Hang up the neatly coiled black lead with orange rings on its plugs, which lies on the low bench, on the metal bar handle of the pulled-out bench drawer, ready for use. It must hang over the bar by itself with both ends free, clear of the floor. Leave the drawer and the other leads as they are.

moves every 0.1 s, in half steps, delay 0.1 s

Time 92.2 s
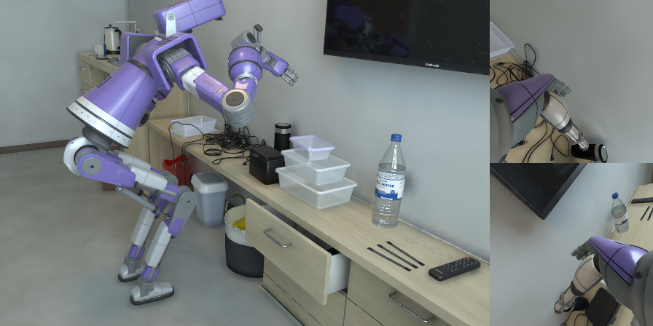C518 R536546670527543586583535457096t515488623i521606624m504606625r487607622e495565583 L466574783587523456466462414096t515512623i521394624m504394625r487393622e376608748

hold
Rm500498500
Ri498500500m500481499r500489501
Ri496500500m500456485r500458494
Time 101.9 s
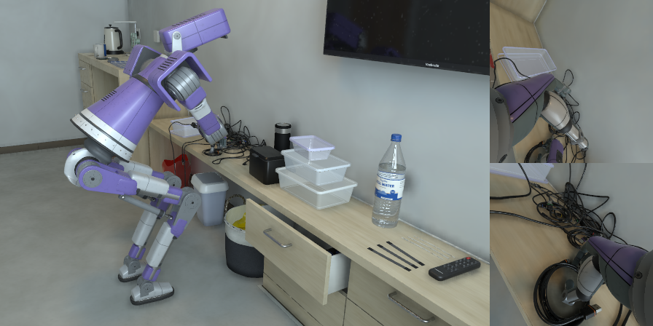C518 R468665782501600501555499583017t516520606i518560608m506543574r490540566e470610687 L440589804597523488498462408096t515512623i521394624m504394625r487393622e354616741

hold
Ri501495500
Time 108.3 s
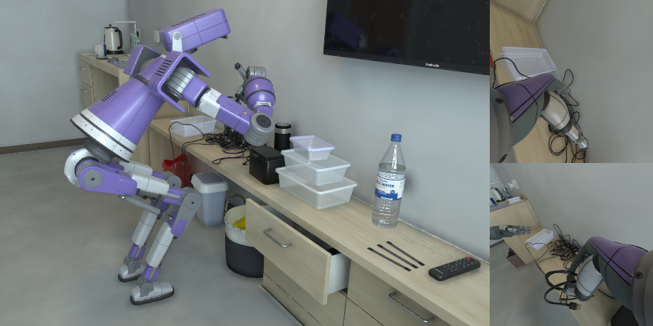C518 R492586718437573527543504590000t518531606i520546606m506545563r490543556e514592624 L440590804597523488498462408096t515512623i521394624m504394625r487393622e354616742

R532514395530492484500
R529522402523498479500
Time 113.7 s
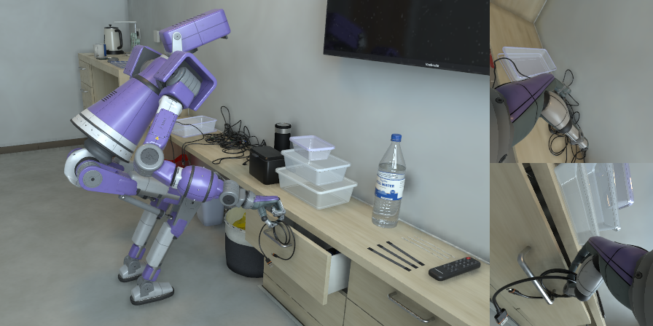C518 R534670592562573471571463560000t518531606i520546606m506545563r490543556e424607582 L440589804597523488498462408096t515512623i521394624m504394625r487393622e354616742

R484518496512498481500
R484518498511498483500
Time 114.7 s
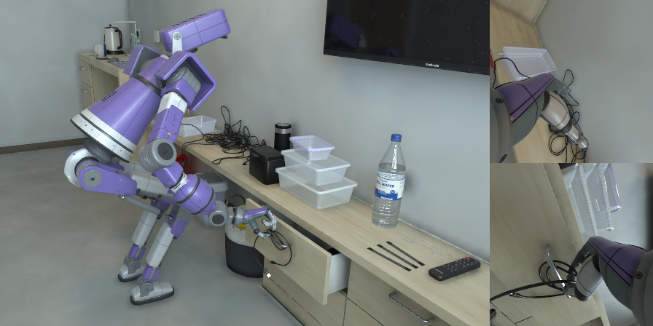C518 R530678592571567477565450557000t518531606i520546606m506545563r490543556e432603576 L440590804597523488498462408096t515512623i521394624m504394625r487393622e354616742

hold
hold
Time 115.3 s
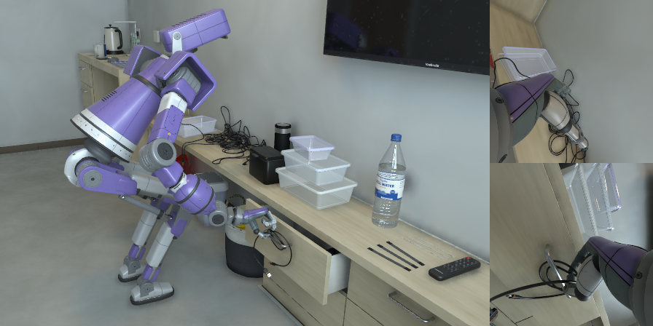C518 R530678592571567477565450557000t518531606i520546606m506545563r490543556e432603576 L440590804597523488498462408096t515512623i521394624m504394625r487393622e354616742

hold
hold
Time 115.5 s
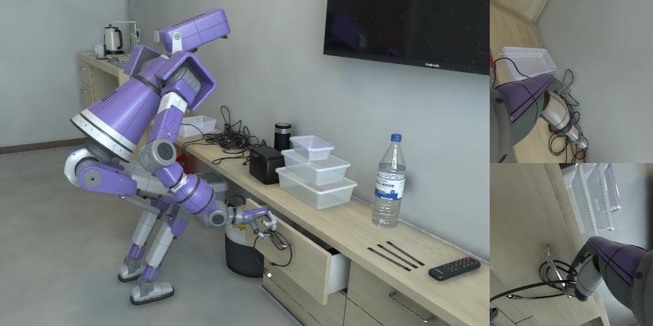C518 R530678592571567477565450557000t518531606i520546606m506545563r490543556e432603576 L440590804597523488498462408096t515512623i521394624m504394625r487393622e354616742

R498500499t500503498i501495497
R496500499i500499498m500500502r500499502
R496502499t500505499i499505500m500497504r500499505
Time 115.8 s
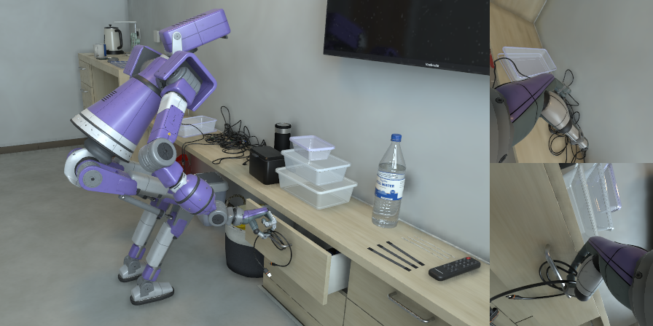C518 R529678592571567477565450557000t518531607i520547606m506545563r490543556e432603576 L440590804597523488498462408096t515512623i521394624m504394625r487393622e354616742

R496502500t500501500i498513501m500499509r500497509
R494500500t500504500i498509502m500500506r500498508
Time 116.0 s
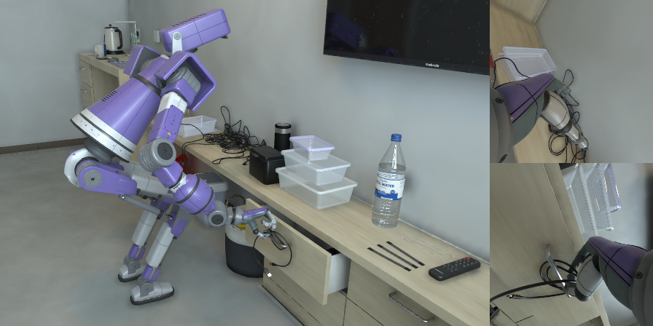C518 R529678592571567477565450557000t517533606i520549606m507544565r490542558e432603576 L440590804597523488498462408096t515512623i521394624m504394625r487393622e354616742

R494500500t500498500i498512501m500500504
R496500499500502500500t500499500i499504500m500500502r500500502
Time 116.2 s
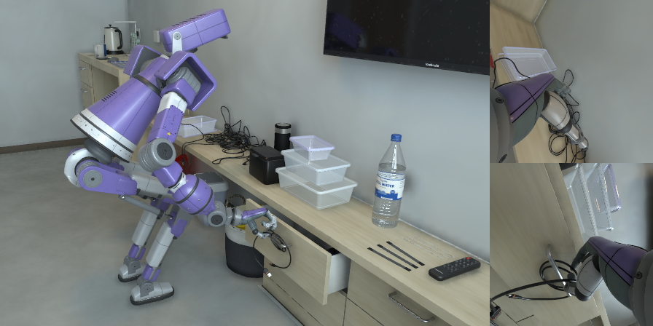C518 R528678592571567477565450557001t517534606i518557607m507543570r490540564e431602576 L440590804597523488498462408096t515512623i521394624m504394625r487393622e354616742

R496500499499506504500t500493501i499507500m500500502
R494498500499512508500t500497500i500502500m500500502
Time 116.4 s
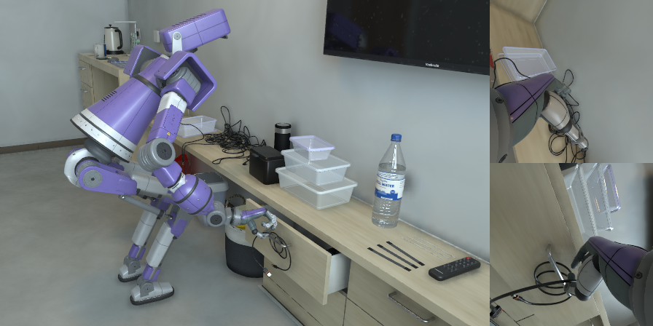C518 R528678591571567477565450557004t517533606i518562608m507543572r490540566e431602576 L440589804597523488498462408096t515512623i521394624m504394625r487393622e354616742

R494496500498518512500t500491501i499506500m500500502
R496494500497522514500t500496500i500501500
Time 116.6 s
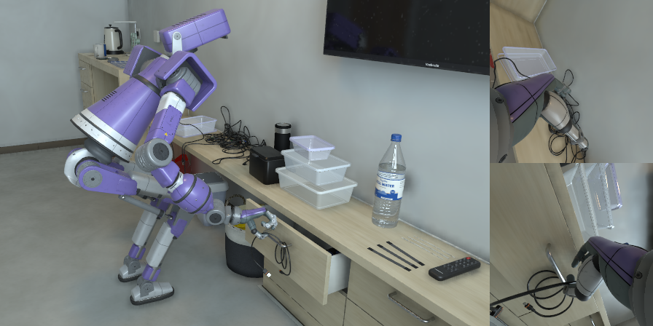C518 R527678591568569474569452554009t517530607i518565608m507543573r490540566e428604578 L440589804597523488498462408096t515512623i521394624m504394625r487393622e354616742

R499492502497522514500t499490499i499506500e436560600
R506488500496518509500t499492498
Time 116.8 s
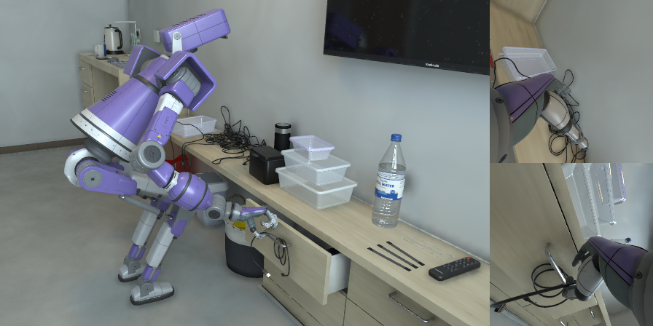C518 R526678591562572467576457549015t517525607i517567608m507543574r490540566e421608585 L440589804597523488498462408096t515512623i521394624m504394625r487393622e354616742

R504488500496514509500t500496499i500502500
R493498502498514512500t499494499i499504500e499578697
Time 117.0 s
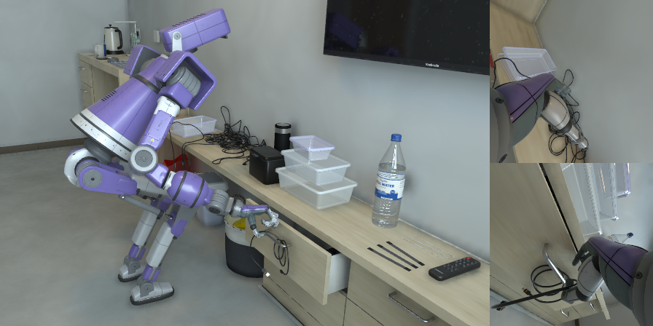C518 R527676590555574462582461543022t517519606i517571608m507543574r490540566e414621610 L440589804597523488498462408096t515512623i521394624m504394625r487393622e354616742

R483508504500510511500
hold
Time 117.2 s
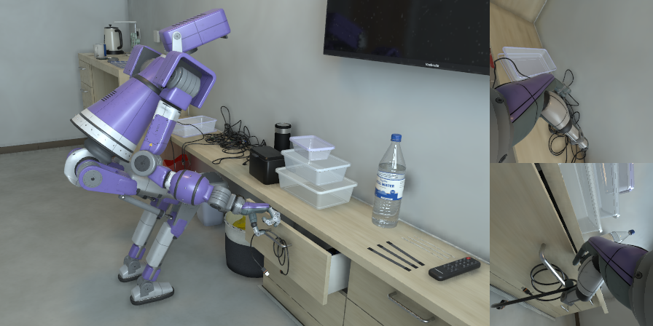C518 R526676591551576459584464540023t517519606i517571608m507543574r490540566e415625620 L440590804596523488498462408096t515512623i521394624m504394625r487393622e354616741

hold
Rt501500499
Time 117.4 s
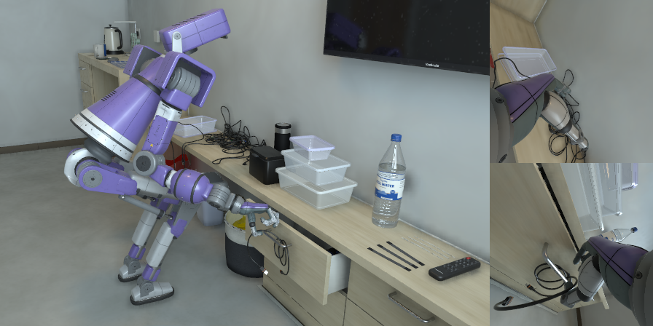C518 R525677591549577459586466538027t516516607i516574608m507543574r490540566e415626624 L440589804597523488498462408096t515512623i521394624m504394625r487393622e354616742

Rt501502499
Rt501503500
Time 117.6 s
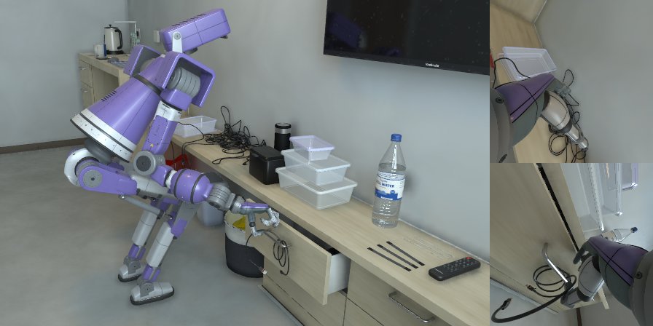C518 R525677591549577459586466538027t516517607i516574608m507543574r490540566e415626624 L440590804597523488498462408096t515512623i521394624m504394625r487393622e354616742

Rt500502500
hold
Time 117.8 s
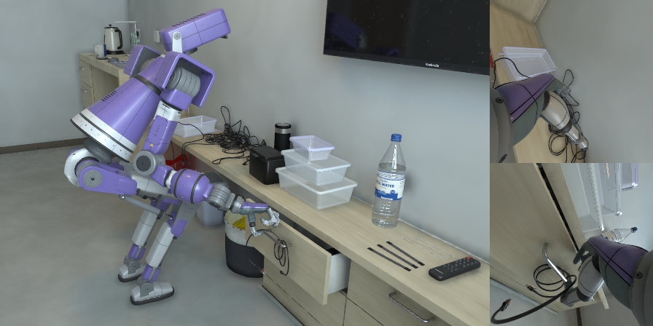C518 R525677591549577459586466538026t517518606i516574608m507543574r490540566e415626624 L440590804597523488498462408096t515512623i521394624m504394625r487393622e354616742

hold
hold
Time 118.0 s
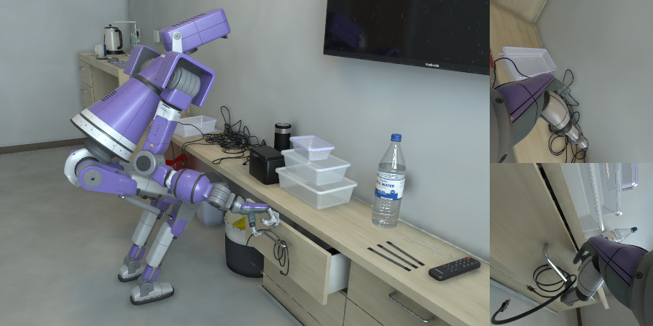C518 R525677591549577459586466538025t517519607i516574608m507543574r490540566e415626624 L440590804597523488498462408096t515512623i521394624m504394625r487393622e354616742

hold
R500500500497500503500t500498500i500502500
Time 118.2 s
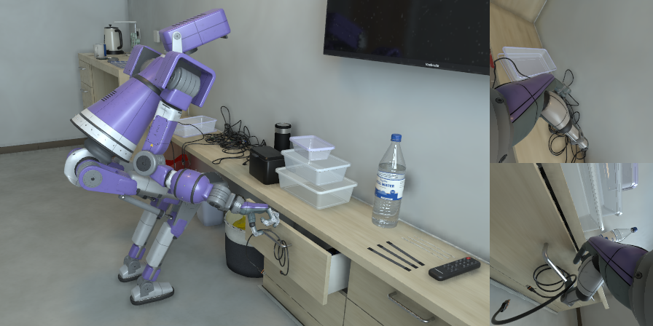C518 R525677591549577459586466538024t517519606i516574608m507543574r490540566e415626624 L440590804597523488498462408096t515512623i521394624m504394625r487393622e354616742

R498498499495498507500i500503499
R494498498493494512500t499497500i500503499e503502499
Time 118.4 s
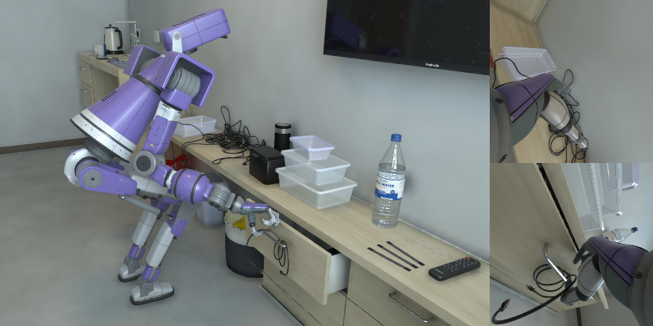C518 R525677591548577458586467538025t517519607i516575608m507543574r490540566e415626625 L440589804597523488498462408096t515512623i521394624m504394625r487393622e354616742

R493498495492492516500i500502500e499498485
R493496495490490520500t499497502i499503502e501496481
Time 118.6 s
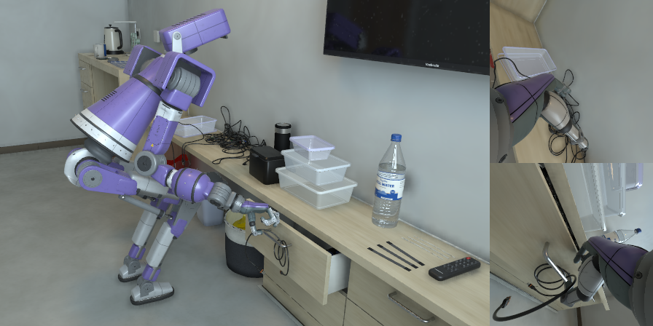C518 R524677590545578457587473542028t516517607i516577607m507543574r490540566e415626624 L440590804597523488498462408096t515512623i521394624m504394625r487393622e354616742

R491496495489490522500i499503503e502496477
R491496495490490520500t499496504i499503504e501494470
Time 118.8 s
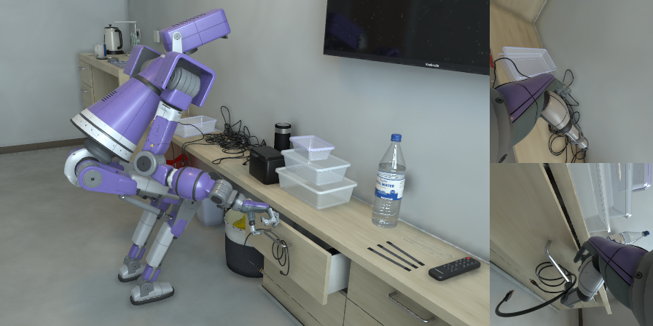C518 R523676590541580455587481546031t516515608i516579609m507543574r490540566e416626622 L440589804597523488498462408096t515512623i521394624m504394625r487393622e354616742

R491498495490490520500t499497504i499502504e502494468
R493496497491490518500t500497504i500503505e503492469
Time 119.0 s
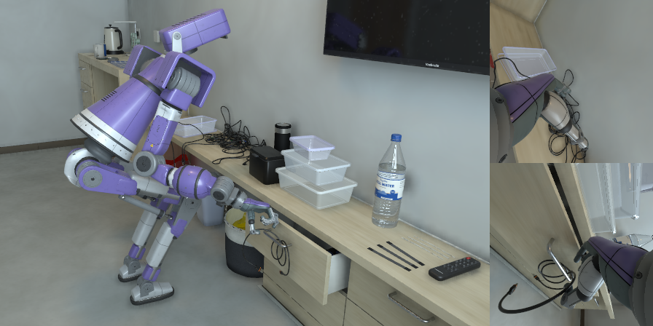C518 R522676589538580454586487549033t515514609i515581610m507543574r490540566e416625620 L440590804597523488498462408096t515512623i521394624m504394625r487393622e354616742

R493494497492492514500t500498504e502492473
R494488498496496509500t500497505i500504505e498492478
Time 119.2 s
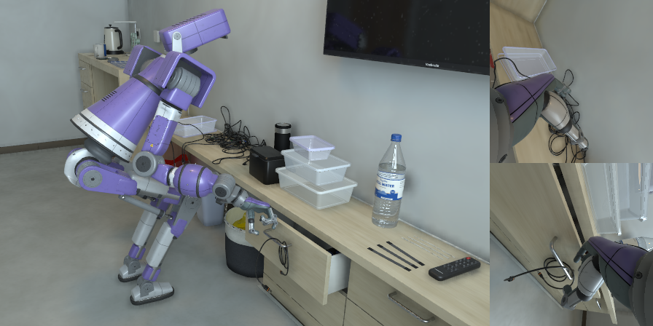C518 R521676589533581452585496553037t515511612i515583614m507543574r490540566e416624615 L440589804597523488498462408096t515512623i521394624m504394625r487393622e354616742

R494486500498498506500t500498503i500502503e495492481
R495484502t500496506i500504506e491492484
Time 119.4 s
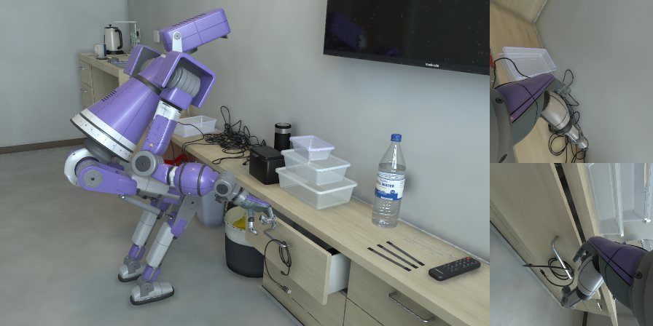C518 R520674589531582452584500554040t515509616i515585617m507543574r490540566e415623613 L440590804597523488498462408096t515512623i521394624m504394625r487393622e354616742

R493484502t500499503i500501503e491490486
R496484500t500496506i500503506e491490486
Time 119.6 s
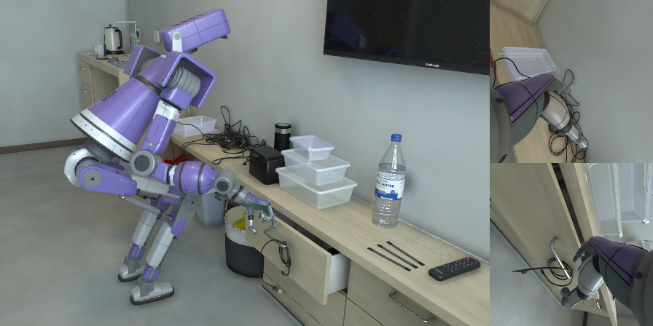C518 R520673589531582451584500555042t515508617i515587619m507543574r490540566e415623613 L440590804597523488498462408096t515512623i521394624m504394625r487393622e354616742

R496486500t500498504i500501503e491490484
R496490500t499497503i500503503e493490484
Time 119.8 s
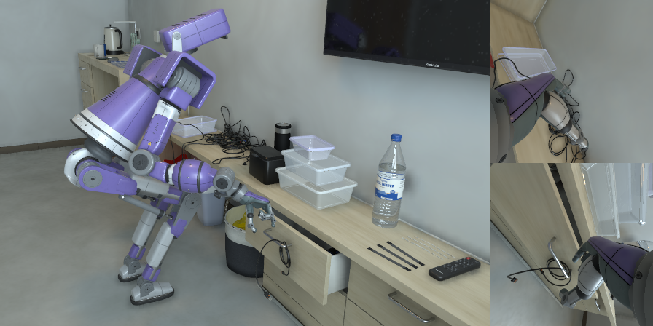C518 R519671589531582452584500554046t515505622i515589624m507543574r490540566e413621610 L440589804597523488498462408096t515512623i521394624m504394625r487393622e354616742

R497492501t501498502e495490485
Rt502497501
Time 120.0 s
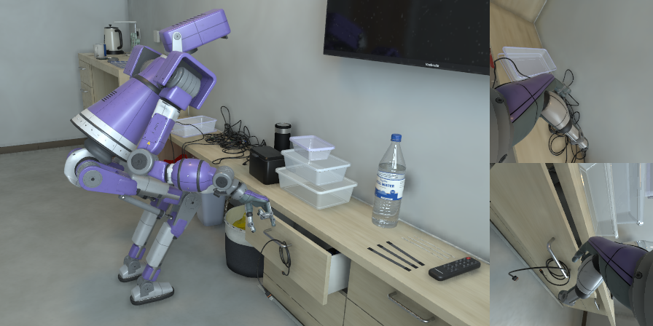C518 R519670589531582452584500555047t515505623i515590624m507543574r490540566e413621609 L440590804597523488498462408096t515512623i521394624m504394625r487393622e354616742

hold
Rt499499500
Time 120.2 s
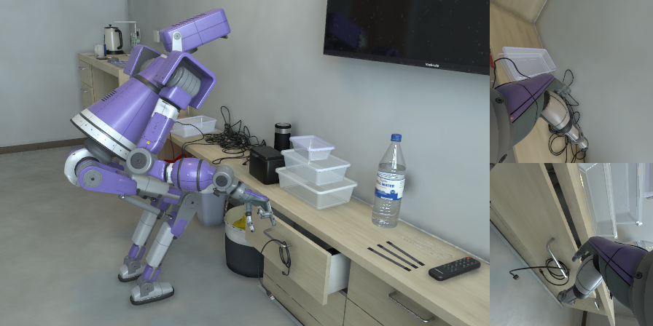C518 R519670589531582452584500555049t516503624i515591625m507543574r490540566e412620608 L440589804597523488498462408096t515512623i521394624m504394625r487393622e354616742

hold
hold
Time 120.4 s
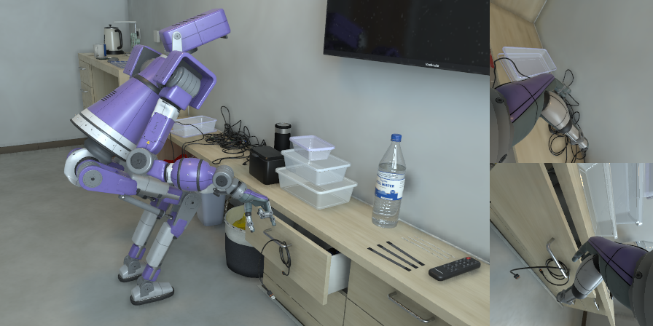C518 R519670589531582452584500555050t516502624i515591625m507543574r490540566e412620608 L440590804597523488498462408096t515512623i521394624m504394625r487393622e354616742

hold
hold
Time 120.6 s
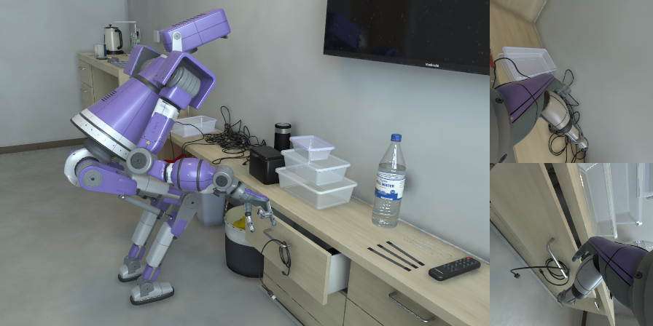C518 R519670589531582452584500555050t515502624i515591625m507543574r490540566e412620608 L440590804597523488498462408096t515512623i521394624m504394625r487393622e354616742

hold
hold
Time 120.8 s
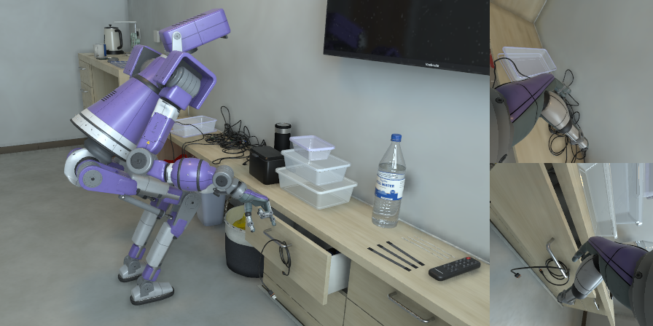C518 R519670589531582452584500555050t515502624i515591625m507543574r490540566e412620608 L440590804597523488498462408096t515512623i521394624m504394625r487393622e354616742

hold
hold
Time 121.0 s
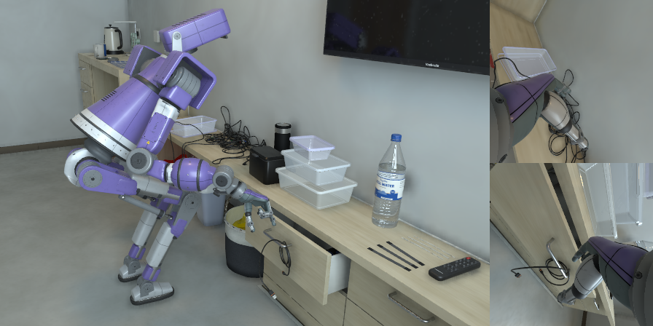C518 R519670589531582452584500555050t515502624i515591625m507543574r490540566e412620608 L440590804597523488498462408096t515512623i521394624m504394625r487393622e354616742

hold
hold
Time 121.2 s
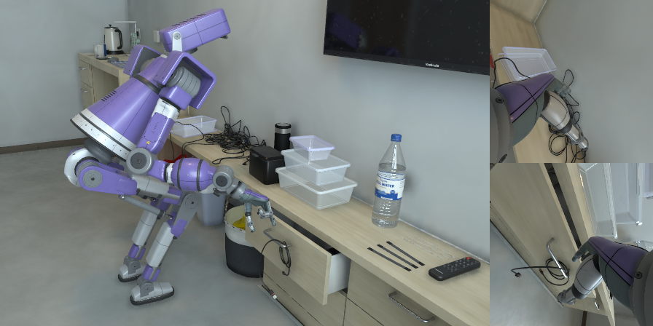C518 R519670589531582452584500555050t515502624i515591625m507543574r490540566e412620608 L440590804597523488498462408096t515512623i521394624m504394625r487393622e354616742

hold
hold
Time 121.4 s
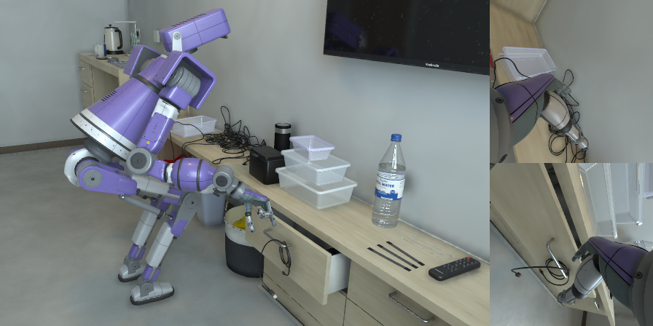C518 R519670589531582452584500555050t515502624i515591625m507543574r490540566e412620608 L440590804597523488498462408096t515512623i521394624m504394625r487393622e354616742

R494492493502500501500t500499500i500502500e494490483
R487482489506500500500t500497500i500503500e487474463
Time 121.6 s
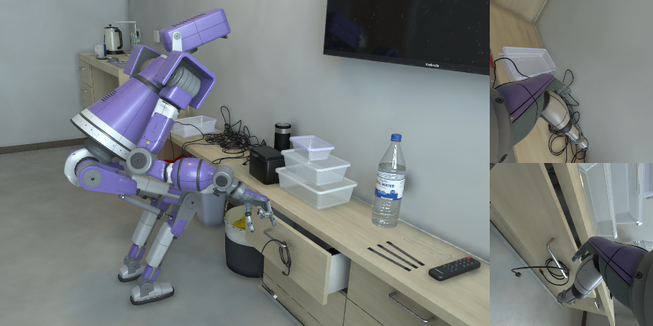C518 R519670589531582452584500555050t515502624i515591625m507543574r490540566e412620608 L440590804597523488498462408096t515512623i521394624m504394625r487393622e354616742

R476470480513500501500t500495500i500504500e477448433
R466460472516500502500t500497500i500502500e471422409
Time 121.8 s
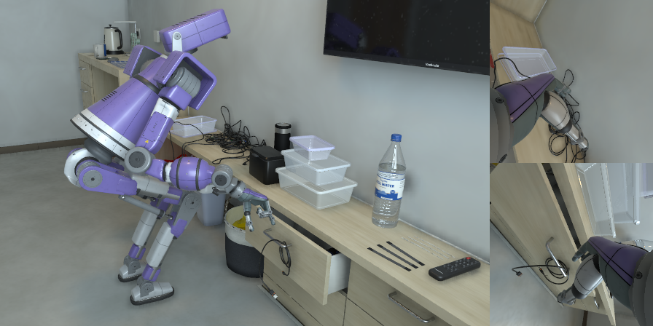C518 R517668588531583453584499555052t515501624i515593625m507543574r490540566e411617605 L440589804597523488498462408096t515512623i521394624m504394625r487393622e354616742

R463454468518500503500t500495500i500505500e472402401
R467456470518498503500t500498500i500503500e479400417
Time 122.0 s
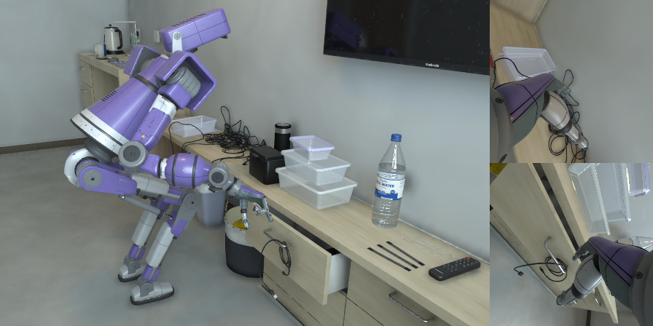C518 R514664585531586458584497554057t515498624i515595625m507543574r490540566e408609595 L440590804597523488498462408096t515512623i521394624m504394625r487393622e354616742

R473464477516498502500t500496500i500504500
R482480485510500502500
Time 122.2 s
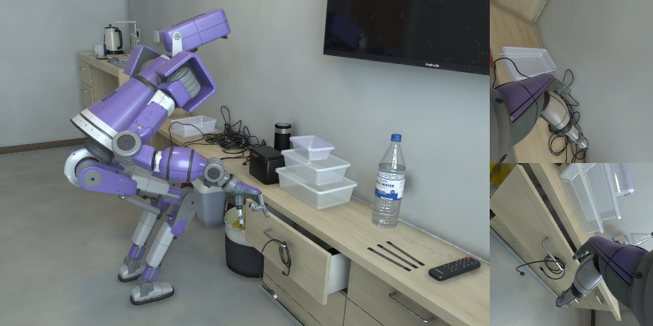C518 R510659582530589464584494555061t515495624i514599625m507543574r490540566e405598586 L440589804597523488498462408096t515512623i521394624m504394625r487393622e354616742

R490490492
Ri501500500
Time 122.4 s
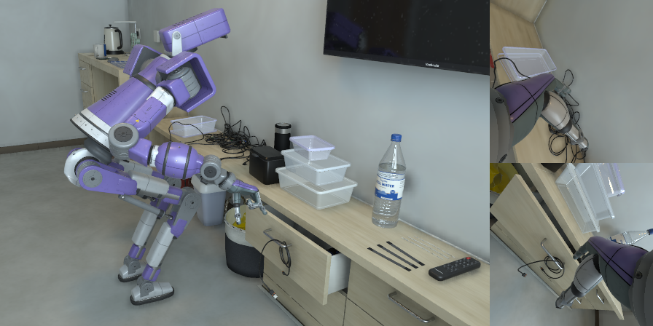C518 R508656581529590468584492554064t515493624i514601625m507543574r490540566e404593582 L440590804597523488498462408096t515512623i521394624m504394625r487393622e354616741

hold
hold
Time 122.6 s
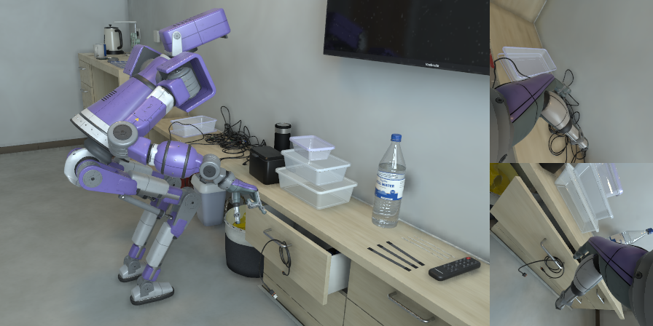C518 R508656581529590469584492554064t515493624i515601625m507543574r490540566e404592582 L440590804597523488498462408096t515512623i521394624m504394625r487393622e354616741

hold
hold
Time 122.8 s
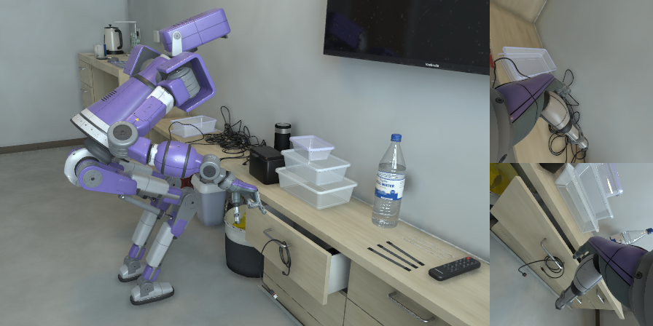C518 R508656581529590468584492554064t515493624i515601625m507543574r490540566e404592582 L440590804597523488498462408096t515512623i521394624m504394625r487393622e354616741

hold
hold
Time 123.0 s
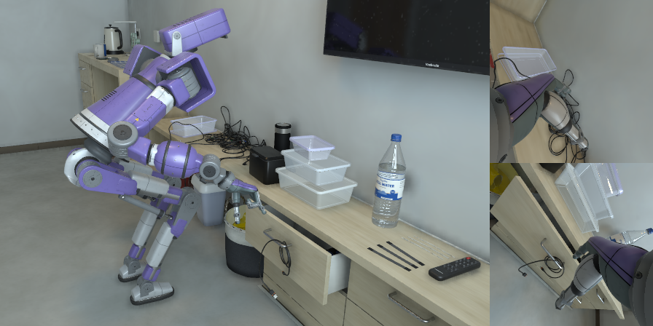C518 R508656581529590468584492554064t515493624i515601625m507543574r490540566e404592582 L440590804597523488498462408096t515512623i521394624m504394625r487393622e354616741

hold
hold
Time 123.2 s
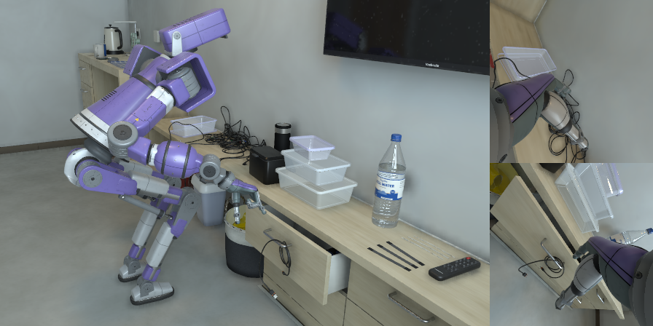C518 R508656580529590468584492554064t515493624i515601625m507543574r490540566e404592582 L440590804597523488498462408096t515512623i521394624m504394625r487393622e354616741

done
